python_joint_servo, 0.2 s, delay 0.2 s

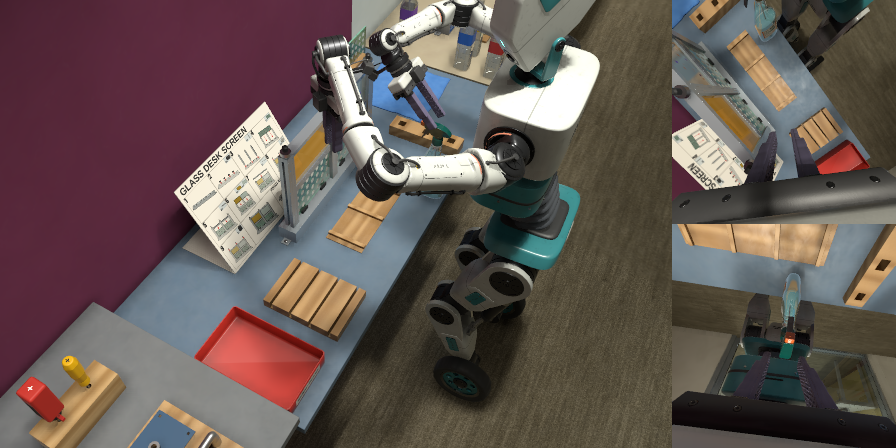R joints 93 16 -88 88 -46 104 -102, 292 -29 1016, -67 0 -74, 0 -100 0, 50. L joints 121 53 -95 95 111 -108 -75, 440 290 1120, 0 0 -100, -87 50 0, 26. Torso joints 351. Base. Camera -97 1227 2108, 32 -56 -77, -87 -49 -1
right.servo_j([1.625, 0.278, -1.539, 1.529, -0.800, 1.820, -1.773])
right.gripper.move(0.050)
left.servo_j([2.118, 0.921, -1.662, 1.657, 1.938, -1.882, -1.316])
left.gripper.move(0.026)
torso.move(0.351)
base.move(0.000, 0.000, 0.000)

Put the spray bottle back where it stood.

right.servo_j([1.572, 0.311, -1.563, 1.598, -0.857, 1.751, -1.765])
